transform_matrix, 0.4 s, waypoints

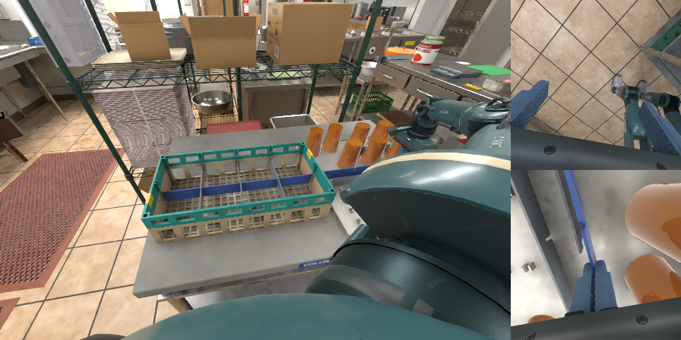R 178 -800 64, 0 -1 -100, 88 -48 1, 2. L 375 433 257, 0 0 -100, 0 -100 0, 110. Base. Head -40 42. Camera 94 -54 517, 57 -48 -67, -64 -77 0
right matrix: 0.482 0.876 0.001 0.178 0.876 -0.482 -0.011 -0.800 -0.009 0.007 -1.000 0.064; gripper: 0.002
left matrix: 1.000 0.001 0.000 0.375 0.001 -1.000 -0.001 0.433 0.000 0.001 -1.000 0.257; gripper: 0.110
base: 0.000 0.000 0.000
head: -0.693 0.732

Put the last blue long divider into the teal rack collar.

right matrix: 0.483 0.875 0.007 0.185 0.875 -0.483 -0.004 -0.784 0.000 0.008 -1.000 0.177; gripper: 0.000
left matrix: 1.000 0.001 0.000 0.374 0.001 -1.000 -0.001 0.433 0.000 0.001 -1.000 0.257
